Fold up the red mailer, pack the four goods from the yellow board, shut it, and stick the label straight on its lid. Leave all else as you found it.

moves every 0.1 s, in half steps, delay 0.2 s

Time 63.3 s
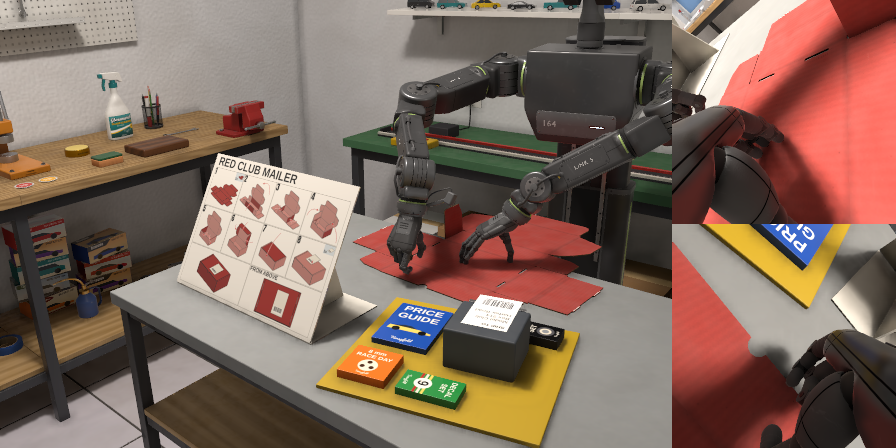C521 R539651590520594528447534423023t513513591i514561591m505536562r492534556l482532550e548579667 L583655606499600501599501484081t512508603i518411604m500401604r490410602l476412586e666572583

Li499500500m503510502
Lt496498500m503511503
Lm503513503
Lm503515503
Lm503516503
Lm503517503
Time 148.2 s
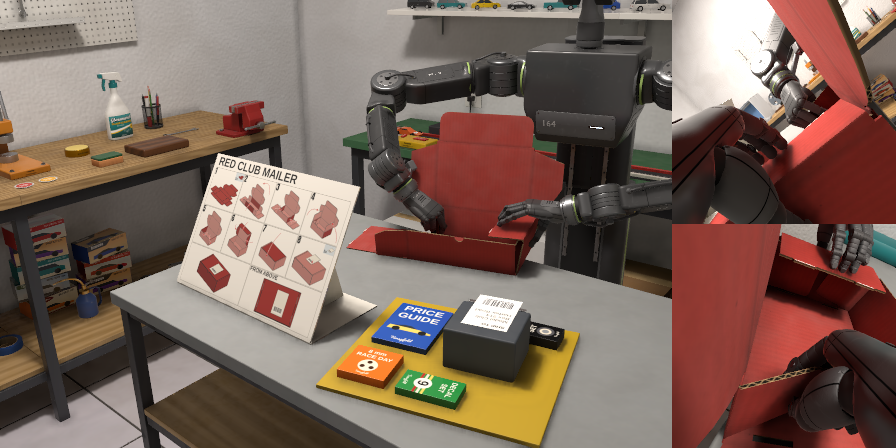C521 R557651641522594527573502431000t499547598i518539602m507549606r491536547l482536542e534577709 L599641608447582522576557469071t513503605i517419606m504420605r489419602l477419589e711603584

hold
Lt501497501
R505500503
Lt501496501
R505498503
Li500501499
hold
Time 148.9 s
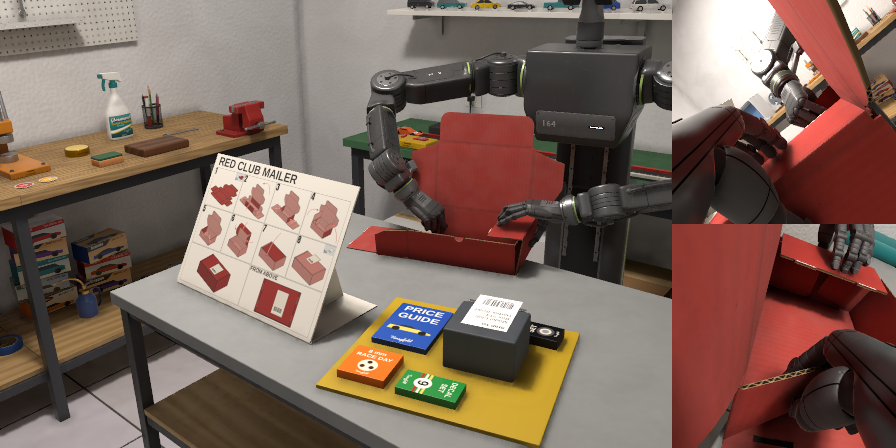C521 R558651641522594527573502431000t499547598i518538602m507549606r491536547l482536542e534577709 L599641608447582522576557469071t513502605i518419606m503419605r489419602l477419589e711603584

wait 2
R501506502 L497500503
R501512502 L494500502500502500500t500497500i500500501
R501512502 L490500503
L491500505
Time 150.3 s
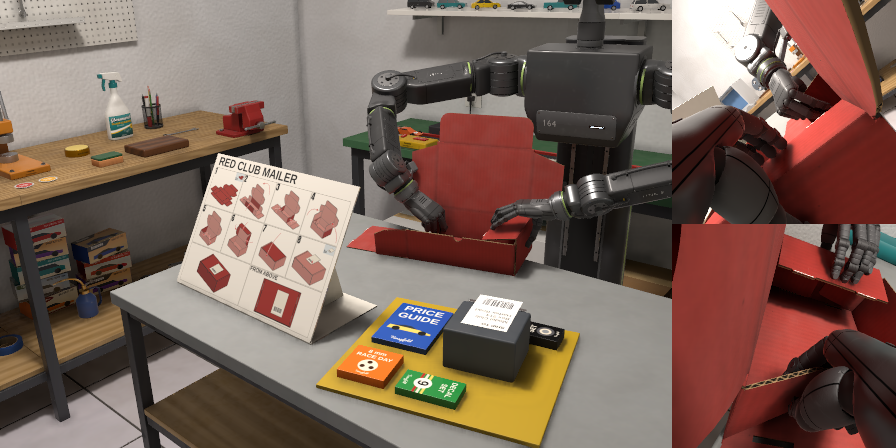C521 R558652641522594527573502431000t499547598i518538602m507549606r491536547l482536542e534578709 L596642609459589518583545466072t512503604i518419605m503419605r489419602l477419589e701589578

hold
Lt502495501
Lm500501501
hold
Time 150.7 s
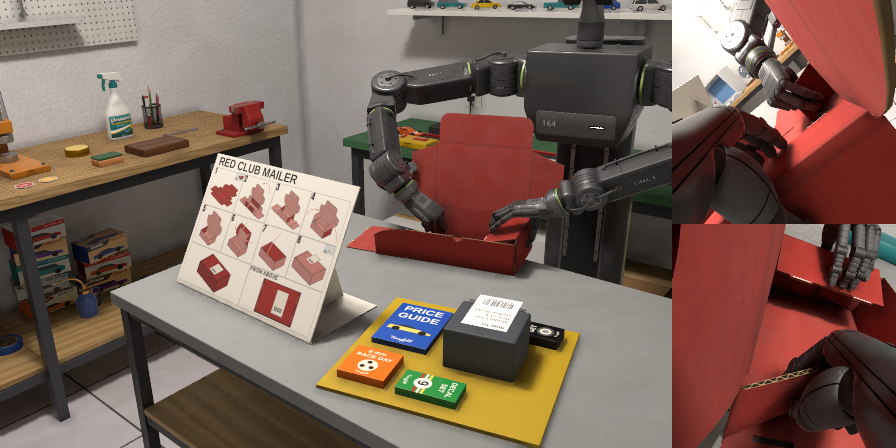C521 R558652641522594527573502431000t499547598i518538602m507549606r491536547l482536542e534578709 L596643609466593514585537464071t513502604i518419605m503419605r489419602l477419589e695579576

L500502500t500490501i500504501m500503501r500505500l500504502
L502504499502502499500t500491501m500503500r500506500
L505506496500502497500
L506510498i500502500
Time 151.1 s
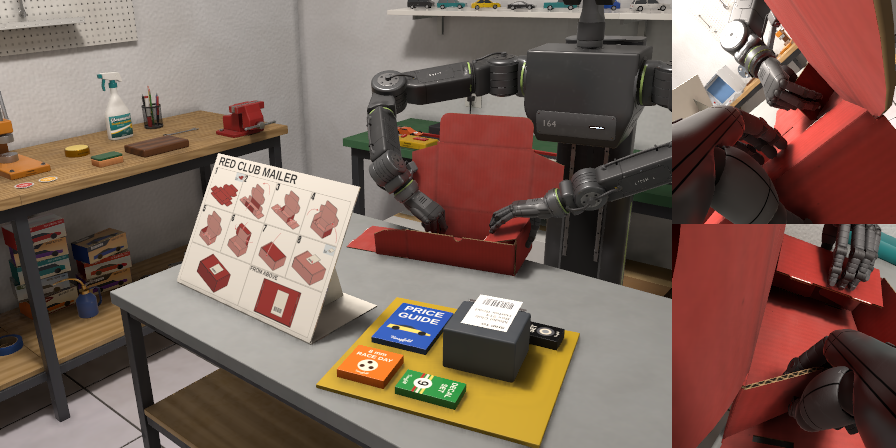C521 R558652641522594527573502431000t499547598i518538602m507549606r491536547l482536542e534578709 L596643609466593514585537464069t513502605i518420606m503419606r489420602l477419590e695579576

L506510498497502497500i500502500
L506512501497500497500i500503500m500502500l500501500
L506512501498502494500m500503500r500502500
L506514501496502493500i500503500
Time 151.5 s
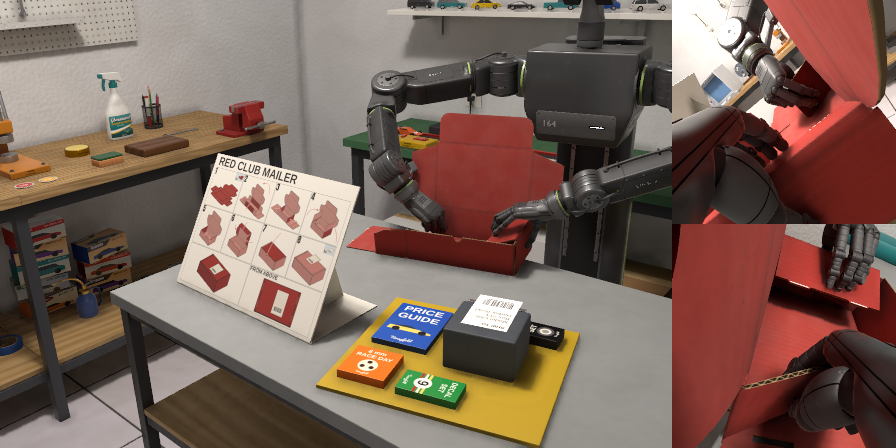C521 R558652641522594527573502431000t499547598i518538602m507549606r491536547l482536542e534578709 L597644608467593515586536463063t513497605i518422606m503421605r489424602l477423591e696582577

L506514501497502490500r500503500l500501500
L506514501495502488500t500497500i500503500m500502500r500501500
L504514502494502487500t500497500i500502500l500501501
L504514502492502484500
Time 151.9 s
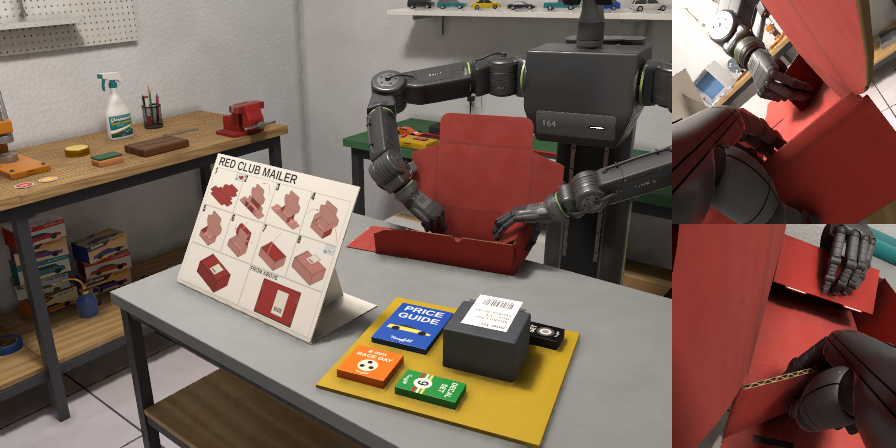C521 R558652641522594527573502431000t499547598i518538602m507549606r491536547l482536542e534578709 L598646608471595513587532461058t513494606i518424606m503423605r489425602l477424591e695581577

L504512502493502485500t500497499i500502500m500502500l500502500
L503508500494502489500
Lt500497499i500504500m500503500l500502500
L503506500499500496500l500501500
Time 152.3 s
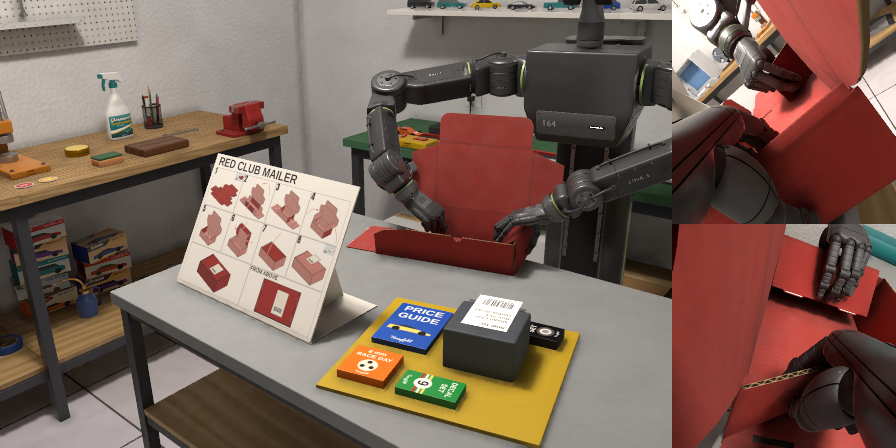C521 R558652641522594527573502431000t499547598i518538602m507549606r491536547l482536542e534578709 L598649608479597510588523459054t513491605i518425606m503424605r489425602l477426592e691577576

Lt500499500
Li500503500
L503504500
Le493496501
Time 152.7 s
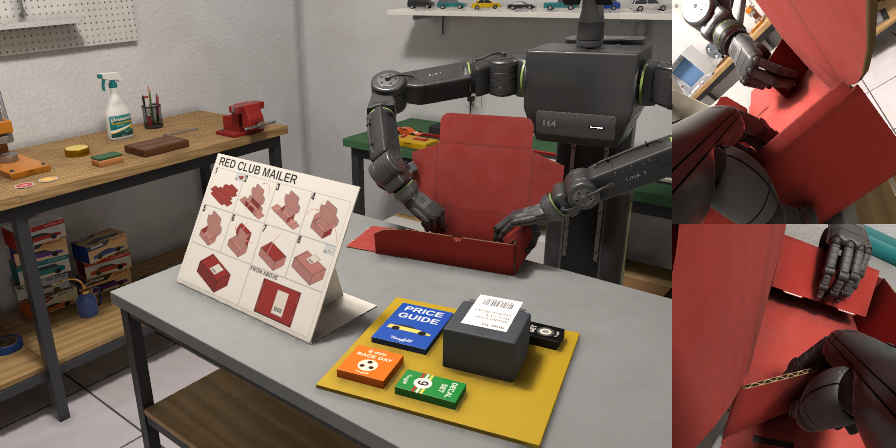C521 R558652641522594527573502431000t499547598i518538602m507549606r491536547l482536542e534578709 L598649608481598509589521459051t513489605i518425605m503425605r489425602l477428592e690576576

hold
hold
hold
hold
Le514528501
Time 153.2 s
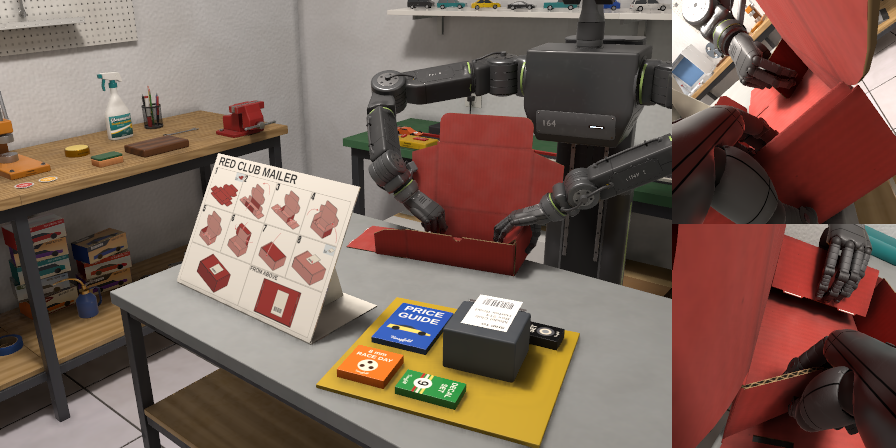C521 R558652641522594527573502431000t499547598i518538602m507549606r491536547l482536542e534578709 L598649608481598509589521459051t513489605i518425605m503425605r489425602l477428592e689575576

Le527554504
Le536578509
Le535586515
L503504500e532588520
Le529590526
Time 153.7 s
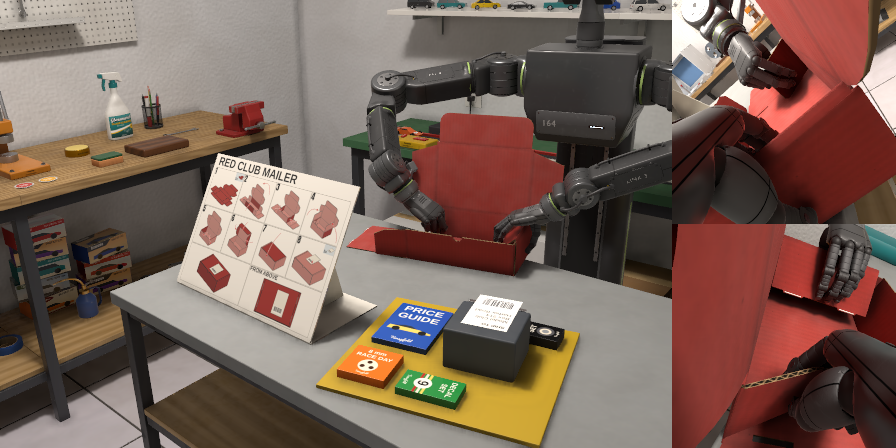C521 R558652641523594527573502431000t499547598i518538602m507549606r491536547l482536542e534578709 L598649608482598509589520459051t513489605i517425605m503425605r489425602l477428592e693582577

Le521570522
hold
hold
L503504500
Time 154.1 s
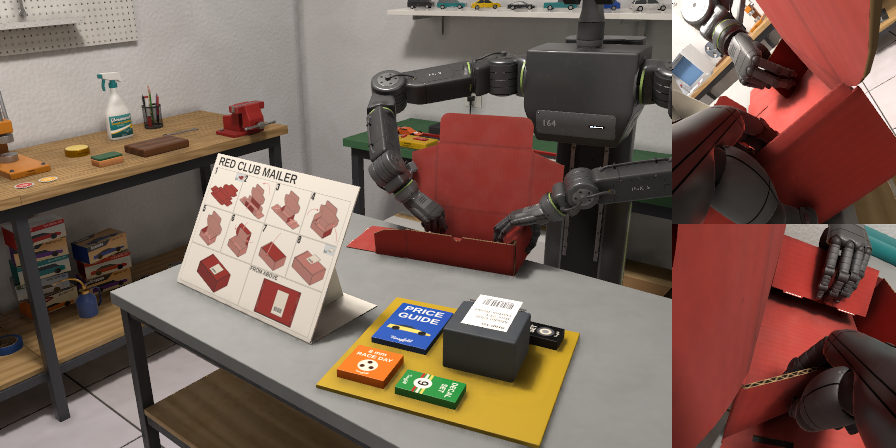C521 R558652641523594527573502431000t499547598i518538602m507549606r491536547l482536542e534578709 L598649608482598509589520459051t513489605i517426605m503425605r489425602l477428592e698596580

hold
hold
L498496501505500509500t500501500i500501500m500501500r501500500l500499500
L496488501507498518500t500509501i500495501m500495501r500495500l499493498
L494480499510498525500t500518500i500488500m500488501r500490500l499487496
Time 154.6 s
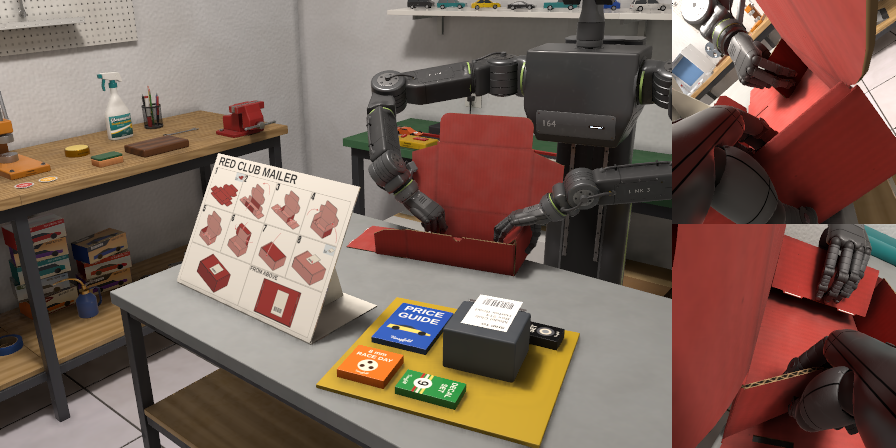C521 R558652641523594527573502431000t499547598i518538602m507549606r491536547l482536542e534578709 L598649608482598509589520459051t513489605i517425605m503425605r489425602l477428592e698597581

L495476497512494527500t500519499i500487499m500487500r500486500l500488495
L494474489512490527500i500492498m500489499
L493474485510486525500m500493499l500496498
L488474476507478521500m500496499
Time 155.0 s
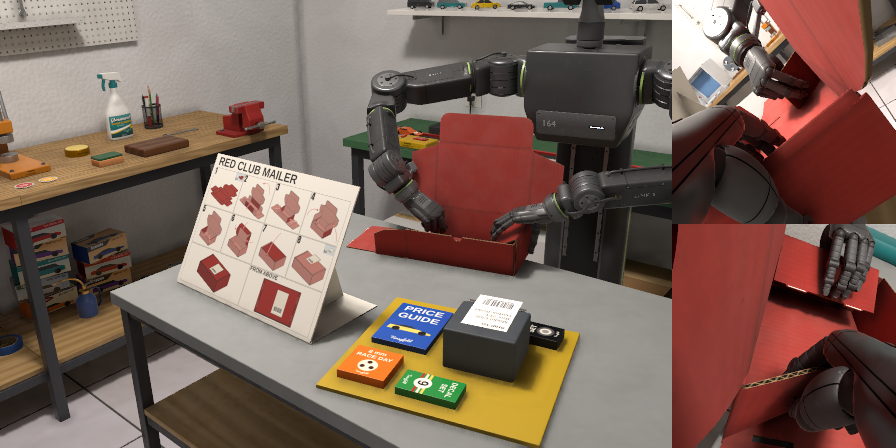C521 R558652641523594527573502431000t499547598i518538602m507549606r491536547l482536542e534578709 L597647608472595513587530461073t513502605i518416606m503416606r489418603l476418589e702600582

R503506503 L483476473504470515500i500498499m500501500
L479480468502460509500i500497499
L476482465501454504500
Ri497489494 L475486461500448500500m500501500
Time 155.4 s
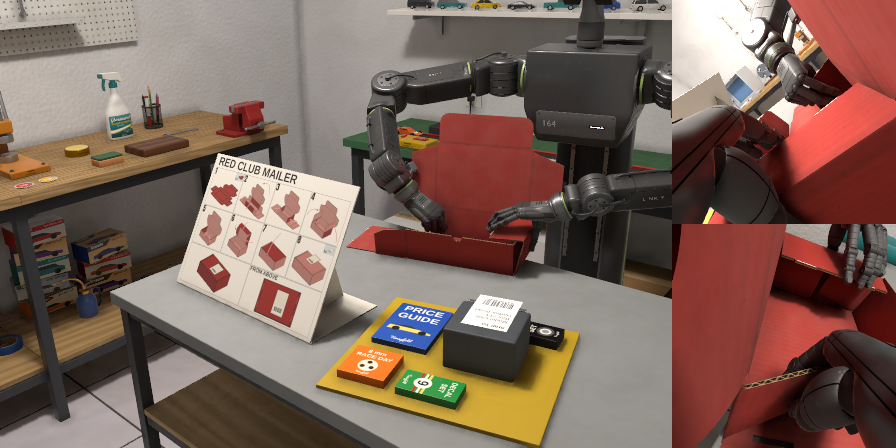C521 R558652641523594527573502431000t499547598i518538602m507549606r491536547l482536542e534578709 L595642604458590514585544473081t513510603i517414605m503408605r490410602l477412586e705601583

L476488455499442498500
L479494455499440496500
L481498458500442490500
Ri498493496 L481506464501448479500
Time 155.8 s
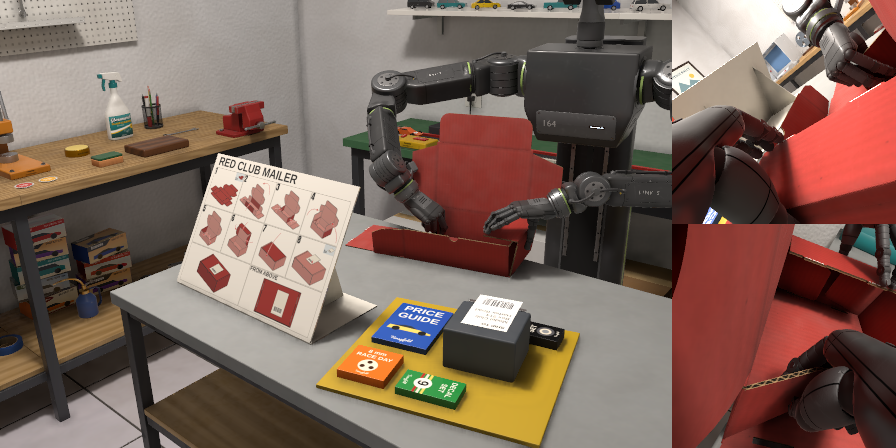C521 R558652641522594527573502431000t499547598i519538602m507549606r491536547l482536542e534578709 L591640599455589504589546493081t513511603i518411604m503410605r490410602l477412586e705611588

Rt521529480i499496497 L479514471503454466500
Rt520528481i498494495m497481488 L483520483507468455500
L486520493511482450500i500501500
Ri498491494 L497516505510494456500
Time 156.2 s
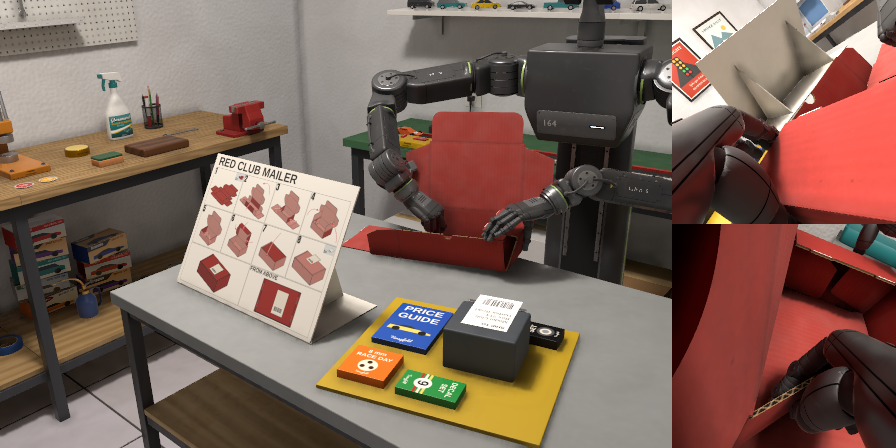C521 R558652642522594526573502431000t497546598i517533600m506546605r491536547l482536542e534578709 L589639591460591494589540520081t513510603i518410604m504409605r490410602l477412586e700618593

Ri498492495 L501514514509498464500m501503501
L508516522m502506501
L510518528i502506503m503508502
L511518532i503509504m504511503
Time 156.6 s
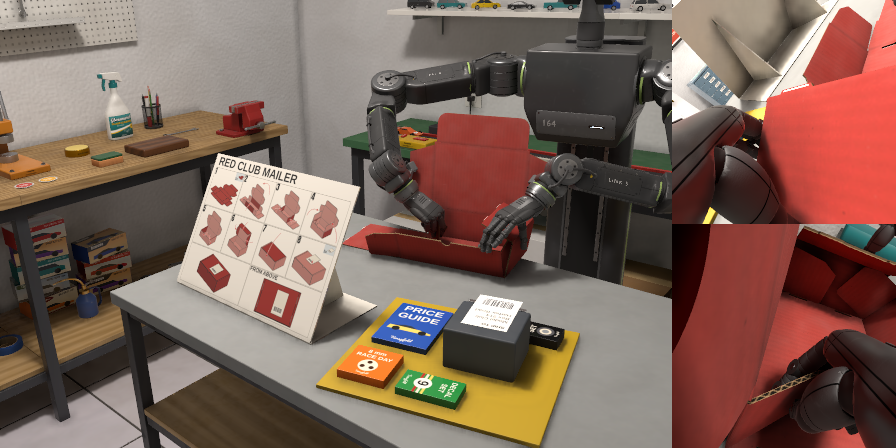C521 R558652641522594527573503432000t497546598i517534600m506546605r491536547l482536542e534578709 L587641590485599496594515531081t512511603i516406602m500404603r490410602l477412586e689615592

L512520534i503511504m505513503
Li504513506m505516504
L505522522t501499500i505515506m506518504
Li505516506m507519504
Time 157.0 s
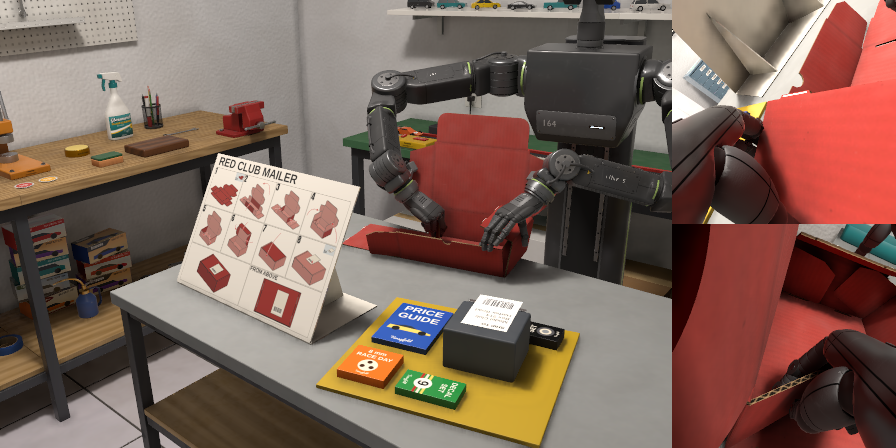C521 R558652641522594527573503432000t497546598i517534600m506546605r491536547l482536542e534578709 L589641592487599496593513533081t512511603i514403601m498401603r489408602l477412586e689616592

Lt501498501i505518507m507521504r502503501
Lt501498501i506519507m508522504
Lt502497501i506520507m508523503
Li506520506m508523502
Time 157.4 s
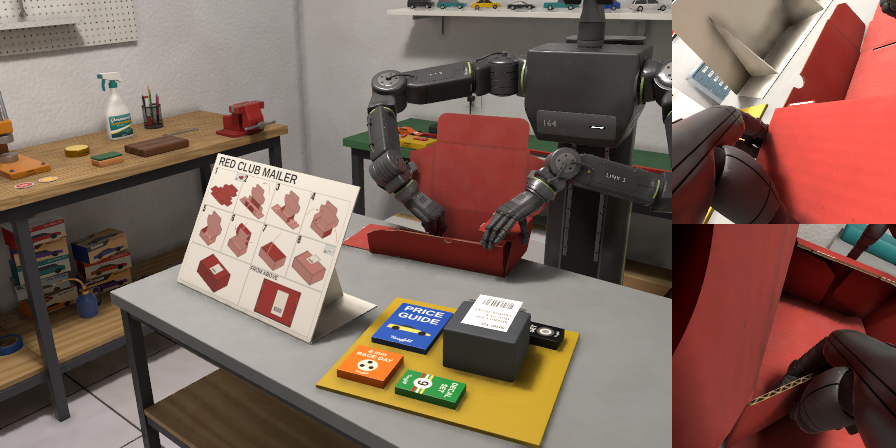C521 R558652641522594527573503432000t497546598i517534600m506546605r491536547l482536542e534578709 L589640593487599495593514534081t512510603i514404601m498403603r489409602l477412586e689616592

Lt502497501i506520506m508523502r501501500
L503526513t501497501i506520506m508524502r500500499
L501514514i506520505r499499499
L501500514504508486500i505520505m507524501
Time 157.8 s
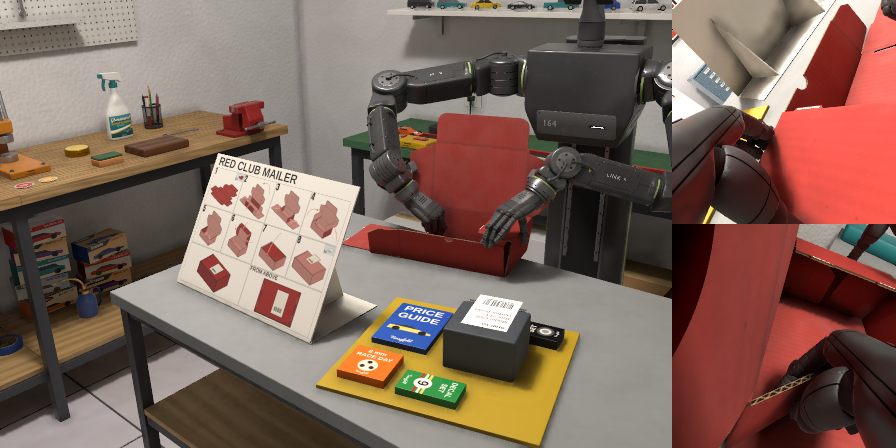C521 R558652641522594527573503432000t497546598i517534600m506546605r491536547l482536542e534578709 L589640594486599495593515533081t513508604i516408603m501406604r490411603l477412586e690616592

L498494504498516501500
L495492491494522515500t501499500
L487492477494520518500t501499500i502505501m501508500
L479492468i500497500m500502500
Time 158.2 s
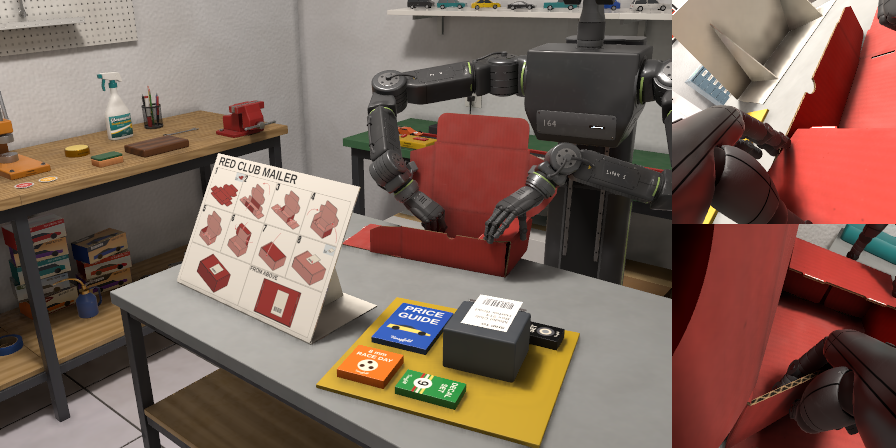C521 R558652642522594527573503431000t497546598i517534600m506546605r491536547l482536542e534578709 L589638594485599495594515531073t513507604i521422607m507421606r490411602l477412586e689615592

L475498463500504500500i499491498m500493500
L476508465502502493500t501500499i498489497m497485499
L484522477504500486500i499487497m496485499
L490534490505500481500i497488496m496489499
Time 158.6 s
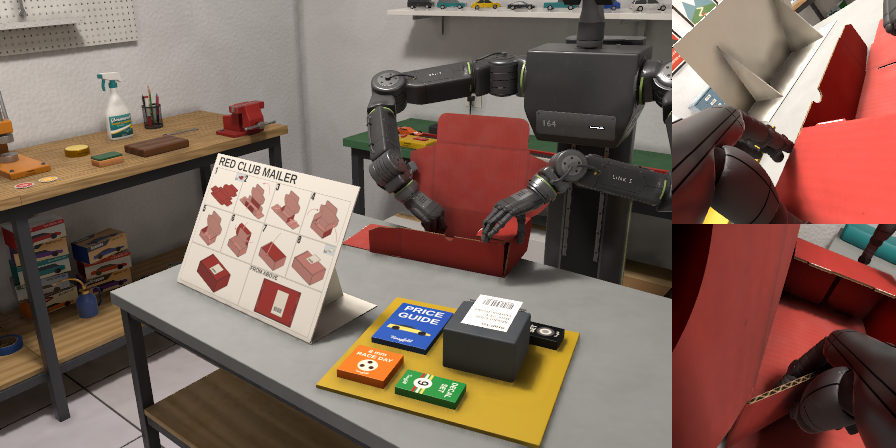C521 R558652641522594527573503431000t497546598i517534600m506546605r491536547l482536542e534578709 L586637591477597494594524523068t513507604i522426608m508428606r490411602l477412586e691614591

L498534504503500482500t500499500
L506528513503500485500t500498501
L512516521i499496499
L516510526i500496499m499500500
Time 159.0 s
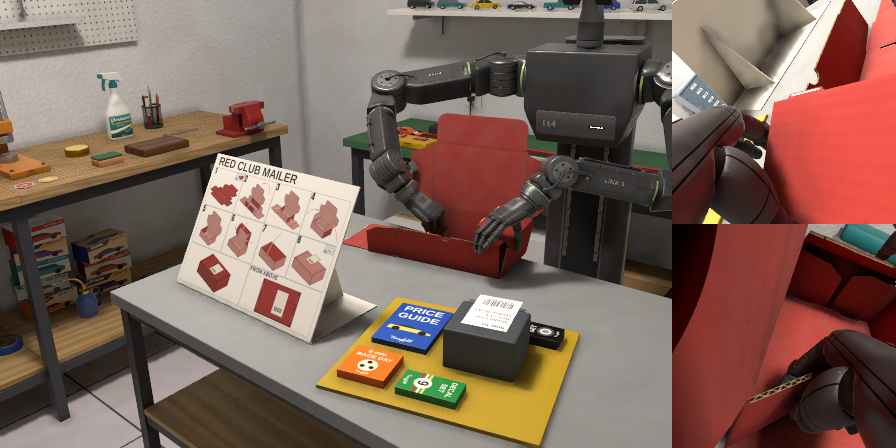C521 R558652641522594527573503431000t497546598i517534600m506546605r491536547l482536542e534578709 L583641587486599497596514523081t514507603i518415605m504411605r490411602l477412586e686613590

L517504527i501496499
L516502526t501500500
L511500520
L506500513
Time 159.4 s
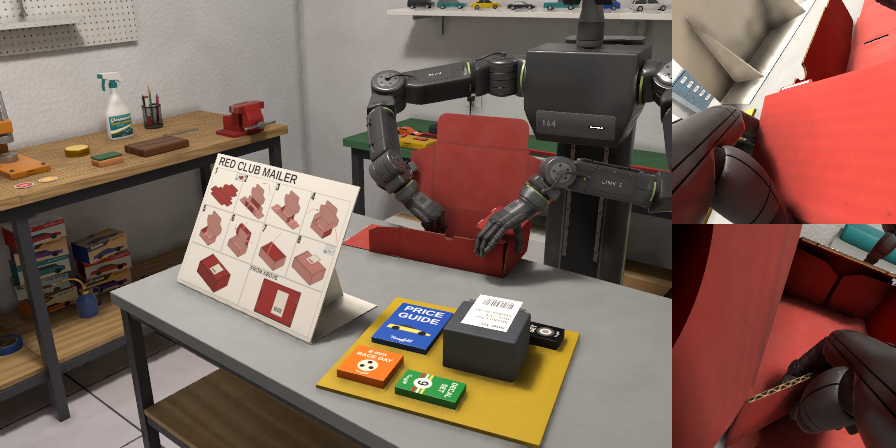C521 R558652641522594527573503431000t497546598i517534600m506546605r491536547l482536542e534578709 L585643590490599498597510523081t513506604i517410604m503410605r490411602l477412586e686614591

hold
Li502501501
Li502502501
hold
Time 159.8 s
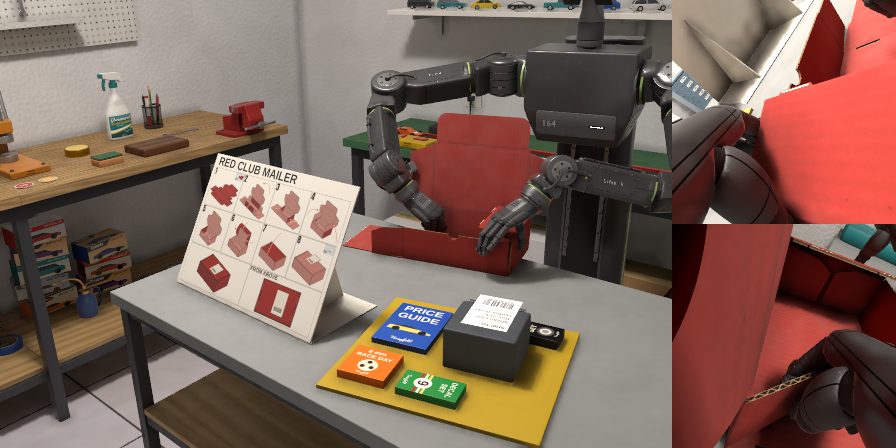C521 R558652641522594527573502431000t497546598i517534600m506546605r491536547l482536542e534578709 L587643592490599498597510524081t513507603i517409603m503410605r490411602l477412586e688614591

Lt501499500i502503501
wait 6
Rt521529481i498491494
hold
Lt500499500i501500500
hold
hold
Li501501500
Li501502500
Li501503500
Li501503501
Li500505502
Li500507502
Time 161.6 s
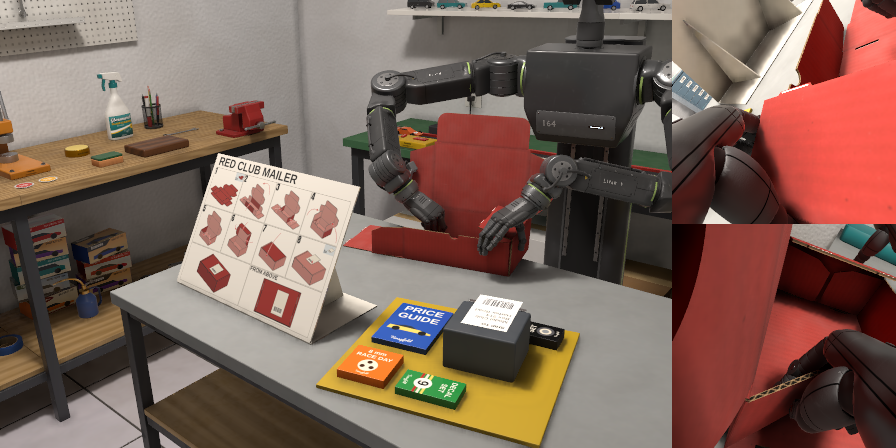C521 R558652641522594527573502431000t497546598i517534600m506546605r491536547l482536542e534578709 L587643593490599498597510523081t513507603i518414604m503410605r490411602l477412586e688614591

Li500506501
Li500505501
Li500504501
Li500505502
hold
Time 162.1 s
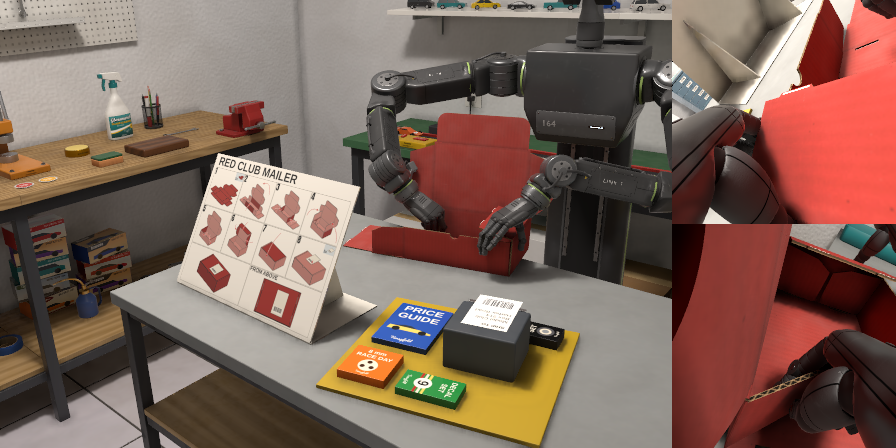C521 R558652641522594527573502431000t497546598i517534600m506546605r491536547l482536542e534578709 L587643593490599498597510523080t513507603i517419606m503410605r490411602l477412586e688614591

Li501503501
Lt501500500
Li501502500
Li501501500
L500496500498500507500t500492503i501499500m500505500r500505500l500503502
L502484493494496521500t500493502i501496499r500506500
L506474485489496540500t500494502m500505500r500506500l500504502
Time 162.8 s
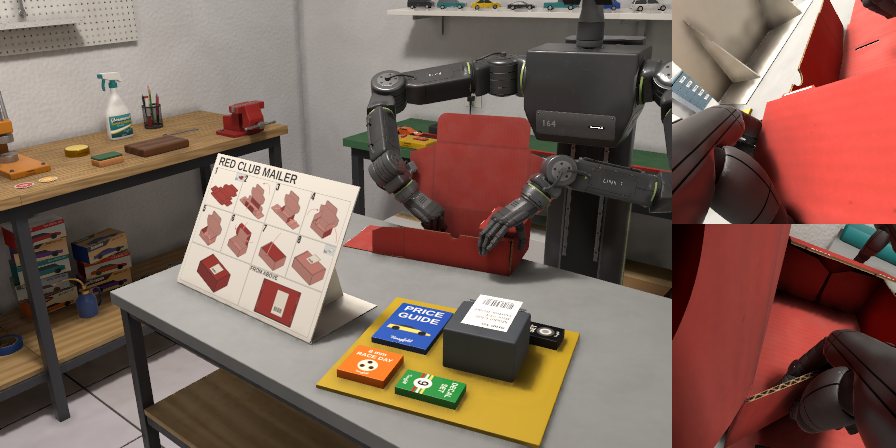C521 R558652641522594527573502431000t497546598i517534600m506546605r491536547l482536542e534578709 L587643593490599498597510523080t513507603i517420606m503410605r490411602l477412586e688614591

L513466484484498557500t500497501i500498500m500505500r500504500l500504502
L520464489484504565500t500490501i500504501m500502500r500504500l500504502
L524466498485512567500t501478501i499512502m500504501r500502500l500501501
L527470511488522564500t502470498i499516501m500506500r500502500l500502501
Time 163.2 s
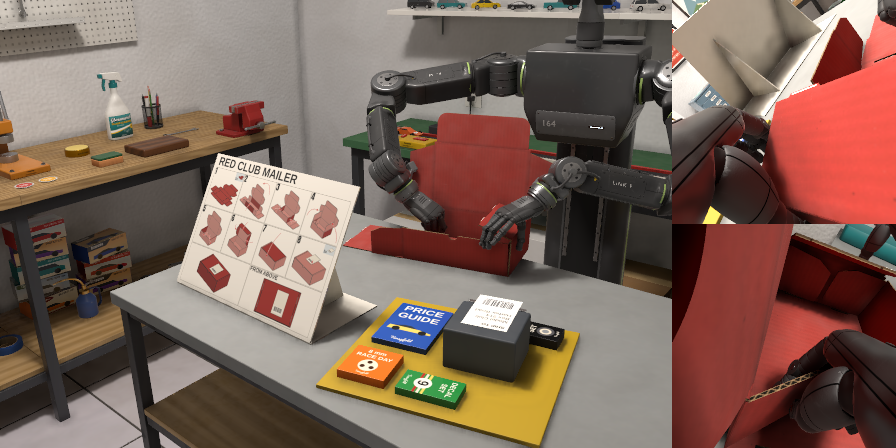C521 R558652641522594527573502431000t497546598i517534600m506546605r491536547l482536542e534578709 L587640591473596493593528524074t513503605i518415605m503417605r490417602l477417588e694617593

L529476523490536557500t502479499i500510501m500505501
L529484536494548546500t501517498i500493498m500499499r500499500l500499500
L527490545498556533500t502528498
L524500548503560516500t503529497i500491498
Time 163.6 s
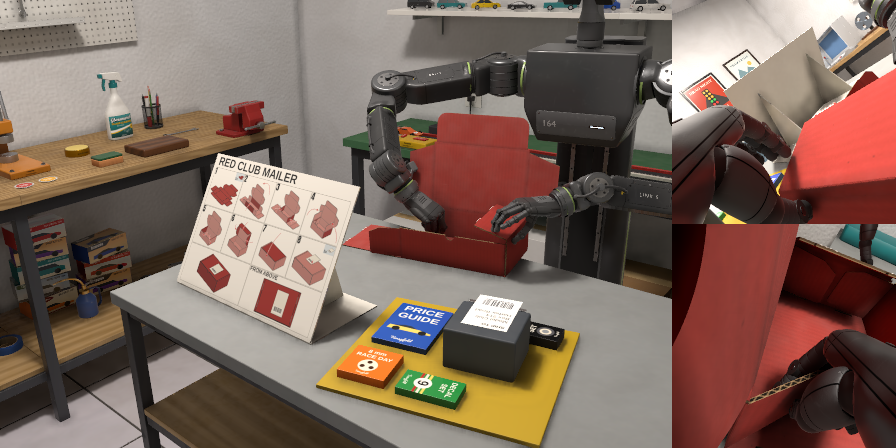C521 R558652641522594527573502431000t497546598i517534600m506546605r491536547l482536542e534578709 L590634591440579492578561512041t511480605i517430607m503422606r490420602l477420590e709621597

L525510547503560503500t500509499m500499500e465336407
L523520541500556490500t500498501e443346425
L520528538496548480500t499494501
L509532534492538471500
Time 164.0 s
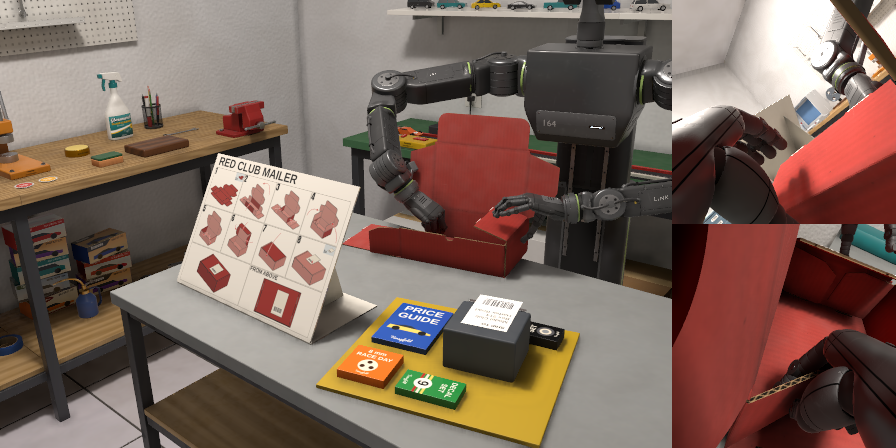C521 R558652641522594527573503431000t497546598i517534600m506546605r491536547l482536542e534578709 L592633600429570510569572489075t513507603i517420605m503420605r490419602l477420590e711602584

L498532525488522463500t500498500
L488530517483510457500
L485524513480504457500
L486518509481502461500
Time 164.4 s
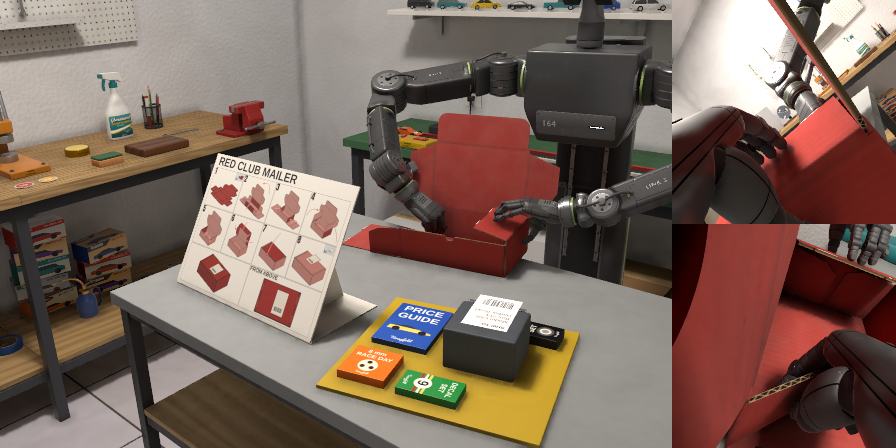C521 R558652641522594527573503431000t497546598i517534600m506546605r491536547l482536542e534578709 L595639607444579526572562468071t513502604i517419605m503419605r490419602l477420590e700584577

L491512502487500475500
hold
Rt522529480i498490493 L500502500
hold
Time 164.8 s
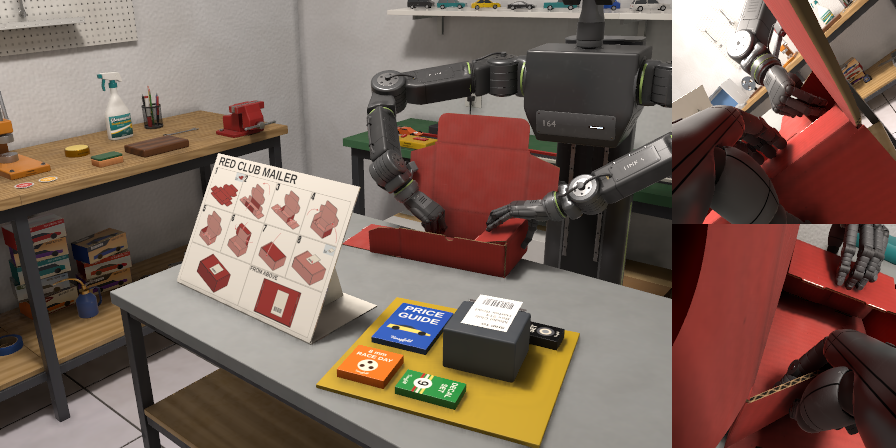C521 R558652641522594527573503431000t497546598i517534600m506546605r491536547l482536542e534578709 L594643608463591518582541461071t513502604i517419605m503419605r490419602l477420590e688571576

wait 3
Lm500501501
hold
L503500500
hold
hold
L501500502
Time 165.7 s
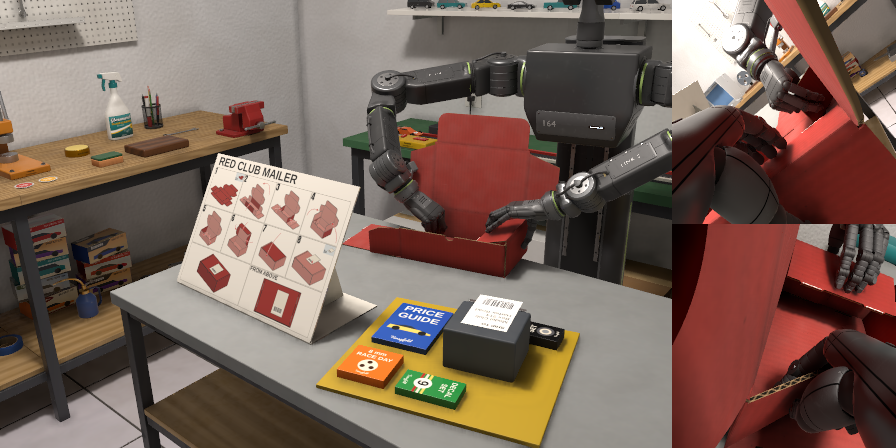C521 R558652641522594527573503431000t497546598i517534600m506546605r491536547l482536542e534578709 L594643608464592517583540461071t513502604i517419605m503419606r490419602l477420590e687570577

hold
L501500502499500498500t500497500i500503500m500499499r500503500l500502501
L500504500499504496500t500491500i500508500r500508500l500507502
L500506500498508494500t500487500i500513500m500499500r500513500l500512502
L500508497496510493500t500487500i500500501r500513500l500508501
L502508496496508493500t500491500i500502500m500503500r500500501l500498500
L502510496496506493500i500501500r500497500
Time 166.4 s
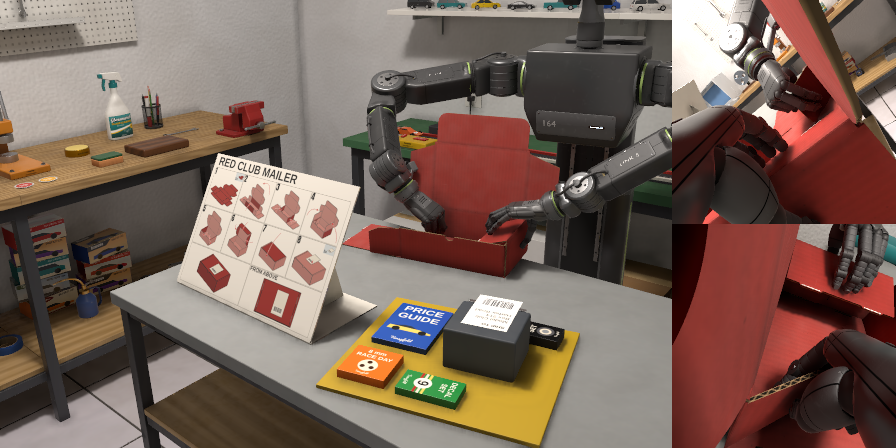C521 R558652641522594527573503431000t497546598i517534600m506546605r491536547l482536542e534578709 L594643608466592517583538460065t513498604i517422605m503418605r490424602l477425591e685569577

L502510496496502493500
L502514496495502491500t499493500i500505500m500504500r500501500l500502500
L502514496495502491500i500506500m500504500r500502500l500504500
L502514496494502489500t500494500i500506500m500504500
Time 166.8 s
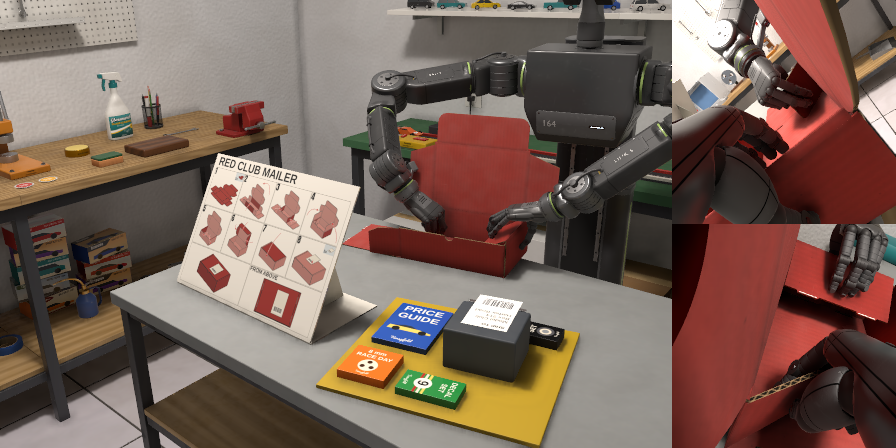C521 R558652641522594527573503431000t497546598i517534600m506546605r491536547l482536542e534578709 L594645607471594516583534456056t514492604i517425605m503421605r490426602l477425592e681565578

L502514496494502489500t500494500i500506500m500503500l500502500
L503516495493502488500t500494500m500503500r500501500l500502500
L502516493491504486500t500494500i500505500m500503500l500503500
L501514494491504486500t500493499i500506500m500503500r500501500l500503500
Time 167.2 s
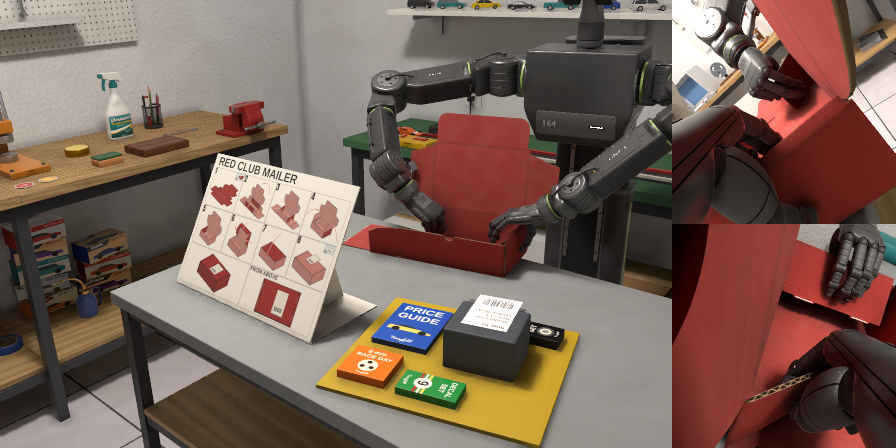C521 R558652641522594527573503431000t497546598i517534600m506546605r491536547l482536542e534578709 L595647607476596514584527454048t513488604i518429605m503425605r490428602l477429592e677562579

L501512494491502486500t500493499i500507500m500504500r500501500l500503500
Lt500492499i499508500m500504500r500502500l500503500
Lt499491499i499507499m500505500l500503500
L502502499499500498500t500489498i499507499m500505500r500502500l500503500
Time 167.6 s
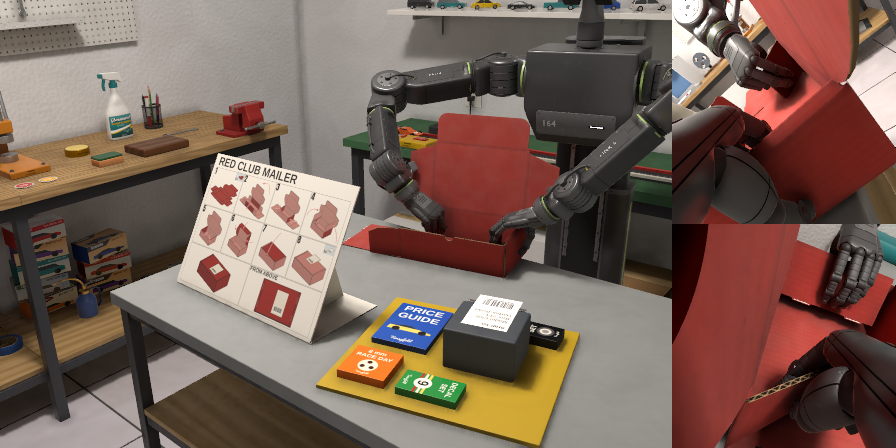C521 R558652641522594527573503431000t497546598i517534600m506546605r491536547l482536542e534578709 L595650605484598510585519451039t514483604i518434605m503429605r490429602l477433592e671557582

L500502500t500487497i500507498m500505499r500502500l500503500
Lt501486497i500508499m500504499r500502500l500503500
Lt500488497r500502500l500503500
Lt500492499i500504500
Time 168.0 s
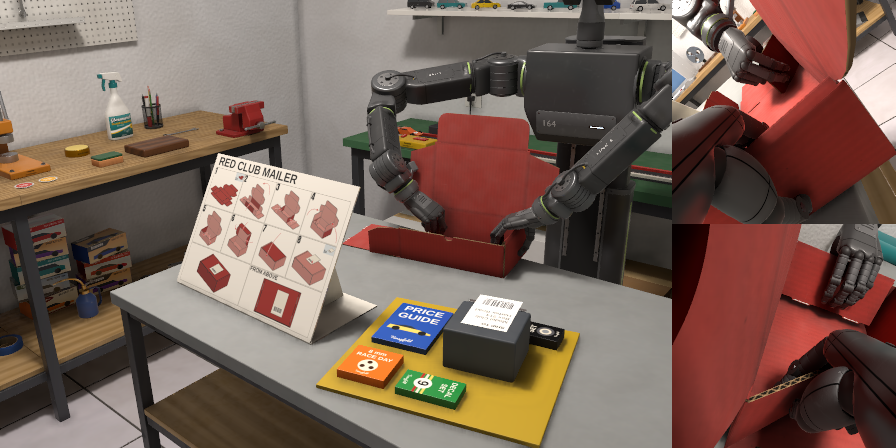C521 R558652641522594527573503431000t497546598i517534600m506546605r491536547l482536542e534578709 L596650605486599508586516451030t514479604i517439605m503435605r490431602l477437592e670556582

Lt500494499i500501500m500499501
Lt501493499i500501500r500501500
L497504503495500491500t502481494i500508498m500503500r500503500
L496512501489500480500t502480494i500509498m500504499e449474529
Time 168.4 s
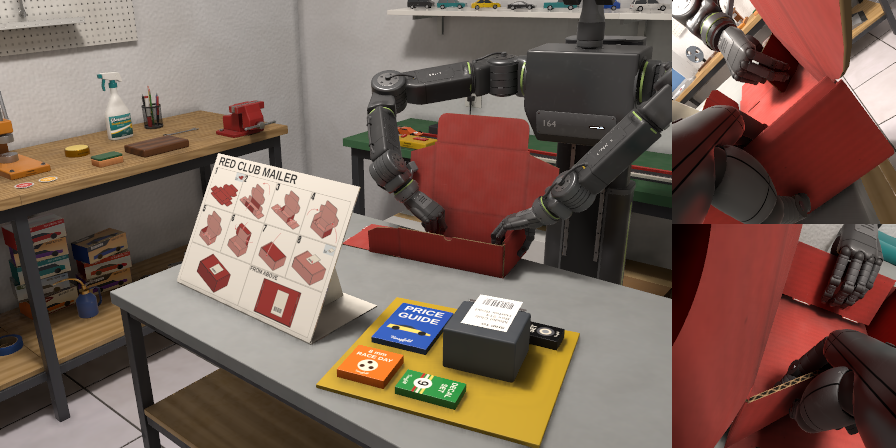C521 R558652641522594527573503431000t497546598i517534600m506546605r491536547l482536542e534578709 L596650605486599508586516451027t513478604i517441605m503437604r490433602l477439592e670556582

L497514500486502473500t502478493i500512497m500506499r500503500l499502500e444472533
L497512500486502473500t502478492m500505499r500503500l499503500e453482528
L500512500488500479500t502478492i500509497r500503499e468488521
L500510500490500485500t502479492i499509498r500504499e477498513
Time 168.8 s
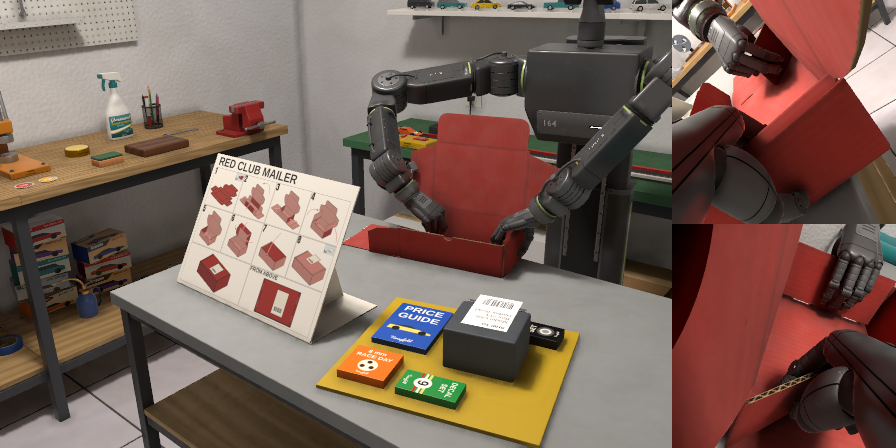C521 R558652641522594527573502431000t497546598i517534600m506546605r491536547l482536542e534578709 L596651604495600504587506450020t514475603i518445604m503440604r490436602l477440592e664552586

L502510499494500489500t502479492i499509498e489502506
L502508499t502478491i499512497m500503499r500503500l500502500
L502508499t502477490i500513496m500504499l500503500
L502508499t502477490i500513495m500504499r500502500
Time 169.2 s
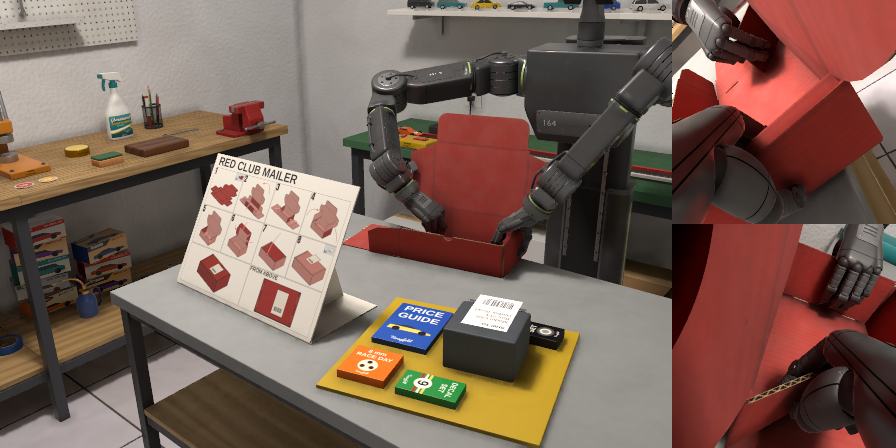C521 R558652641522594527573503431000t497546598i517534600m506546605r491536547l482536542e534578709 L597652604505600498586494450013t514470602i517447604m503444604r490440601l476442592e661550589

Lt502477489i500514495m500504499r500503500l500502500
L501506502t502476488i499515494m500504499l500502500
Lt502476488m500504499r500503500
Lt502476488i499515494r500503500
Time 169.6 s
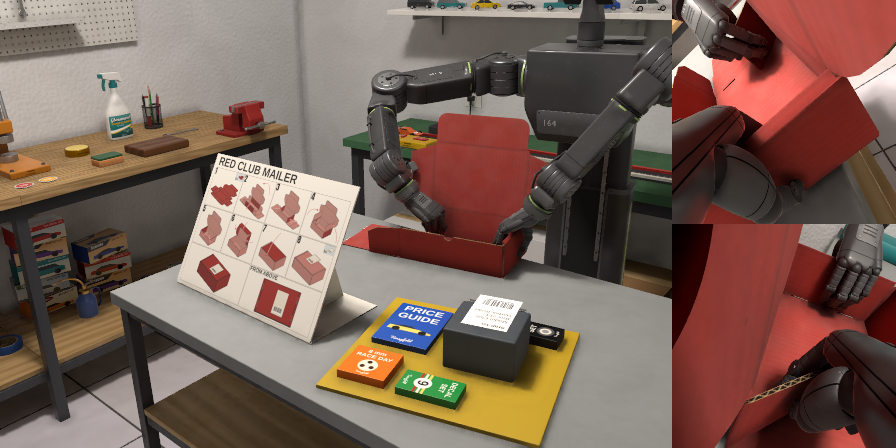C521 R558652641522594527573503431000t497546598i517534600m506546605r491536547l482536542e534578709 L597652603506600497586493450007t515467602i518449604m503447603r490443601l476445592e661550588

Lt503475487i499516494m500504499
Lt503475486m500505498r500503499
L497506503t503474486i499517493r500503499
Lt503473485
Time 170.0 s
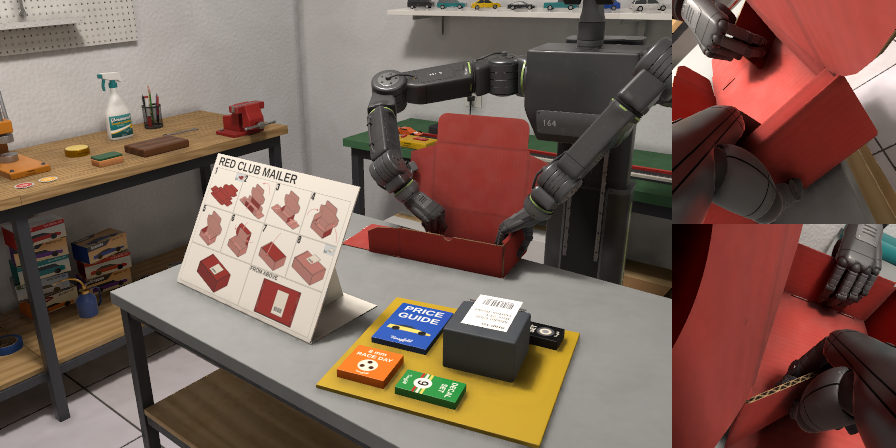C521 R558652641522594527573503431000t497546598i517534600m506546605r491536547l482536542e534578709 L598652603506600497586493450005t514466601i518449604m503448603r490446601l476447592e661550588

Lt504472484i499518492m501505498
Lt503472483r500502500
Lt504471482m501506497
hold
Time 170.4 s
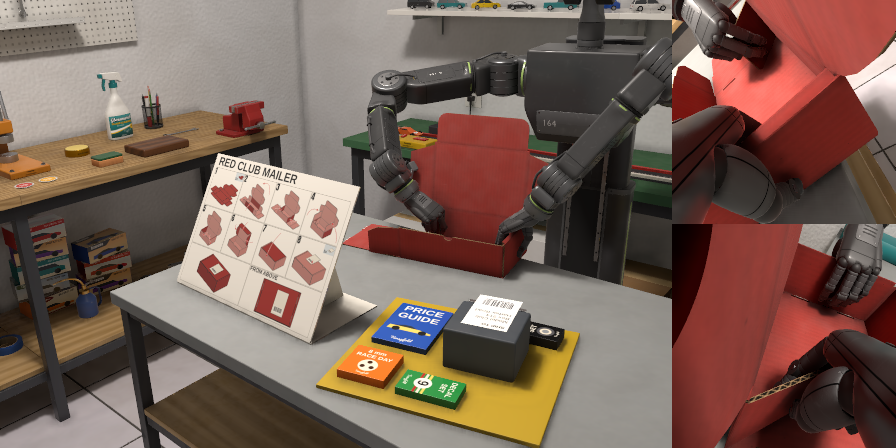C521 R558652641522594527573503431000t497546598i517534600m506546605r491536547l482536542e534578709 L598652603506600497586493450004t514466602i517450604m503448603r490448601l476447592e661550588

Lr500504499
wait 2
L497506500500504500500
Rt523529481i498489493m497481489 L496506498500506500500
Lt505472483i503519491m500506497r501504499
hold
